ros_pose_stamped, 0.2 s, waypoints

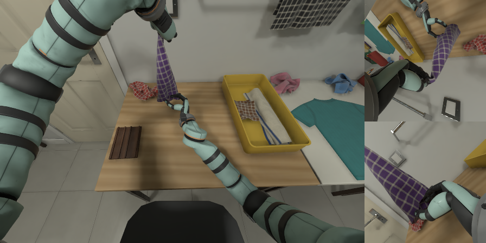R 556 52 156, 54 84 3, 84 -54 0, 31, tips 12 18 104, 18 61 106, 4 61 105. L 579 58 408, 94 20 -27, 5 70 71, 0, tips 12 -44 100, 18 -47 105, 4 -43 103. Base. Head 0 46. Camera 143 0 551, 59 0 -81, 0 -100 0
right_pose: {position: {x: 0.5557, y: 0.0517, z: 0.1555}, orientation: {x: -0.609, y: -0.335, z: -0.630, w: 0.347}}
right_gripper: {position: 0.0306}
right_thumb: {thumb_x: 0.0124, thumb_y: 0.0178, thumb_z: 0.1045}
right_index: {index_x: 0.0179, index_y: 0.0611, index_z: 0.1056}
right_middle: {middle_x: 0.0037, middle_y: 0.0609, middle_z: 0.1049}
left_pose: {position: {x: 0.5788, y: 0.0575, z: 0.4076}, orientation: {x: 0.241, y: 0.758, z: 0.300, w: 0.526}}
left_gripper: {position: 0.0000}
left_thumb: {thumb_x: 0.0124, thumb_y: -0.0442, thumb_z: 0.1002}
left_index: {index_x: 0.0178, index_y: -0.0468, index_z: 0.1052}
left_middle: {middle_x: 0.0037, middle_y: -0.0432, middle_z: 0.1028}
base: {forward: 0.0000, left: 0.0000, turn_left: 0.000}
head: {pan: -0.001, tilt: 0.799}

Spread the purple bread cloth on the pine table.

right_pose: {position: {x: 0.5566, y: 0.0511, z: 0.1620}, orientation: {x: -0.609, y: -0.335, z: -0.630, w: 0.347}}
right_gripper: {position: 0.0298}
right_thumb: {thumb_x: 0.0126, thumb_y: 0.0176, thumb_z: 0.1045}
right_index: {index_x: 0.0179, index_y: 0.0601, index_z: 0.1057}
right_middle: {middle_x: 0.0037, middle_y: 0.0602, middle_z: 0.1049}
left_pose: {position: {x: 0.5790, y: 0.0571, z: 0.4075}, orientation: {x: 0.236, y: 0.761, z: 0.298, w: 0.526}}
left_thumb: {thumb_x: 0.0174, thumb_y: -0.0644, thumb_z: 0.0865}
left_index: {index_x: 0.0163, index_y: -0.0267, index_z: 0.0947}
left_middle: {middle_x: 0.0041, middle_y: -0.0371, middle_z: 0.0995}
base: {forward: 0.0000, left: -0.0003, turn_left: 0.000}
